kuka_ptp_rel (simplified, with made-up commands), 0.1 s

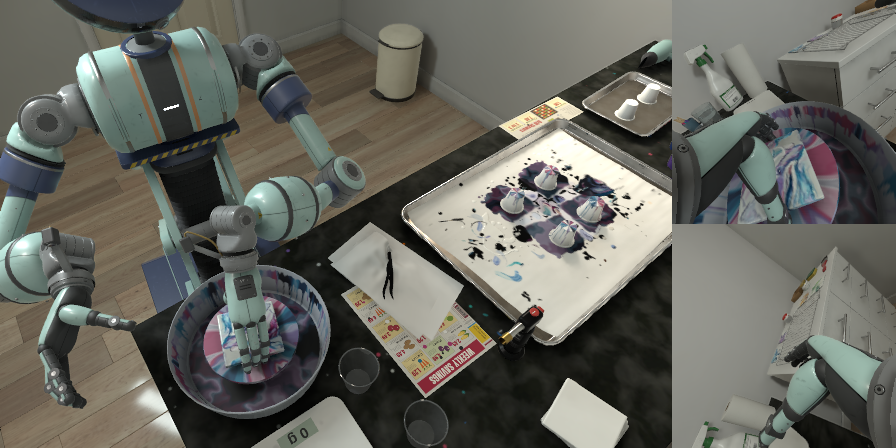R joints 30 43 -22 131 0 -72 146, 603 -251 229, 86 50 -2, 49 -85 -20, 96, tips 15 -12 123, 21 106 124, 4 106 125, -13 107 122. L joints 62 12 -59 101 31 -90 64, 573 -55 69, 2 -18 -98, -99 10 -4, 96, tips -5 12 119, 21 -122 114, 4 -108 125, -13 -109 121. Torso joints 250. Camera 1005 -86 846, -57 31 -76, 48 88 0

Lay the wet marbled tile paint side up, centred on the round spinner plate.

L: PTP_REL {A1 -0.05, A2 0.01, A3 -0.02, A4 -0.02, A5 -0.04, A6 0.05, A7 0.00}
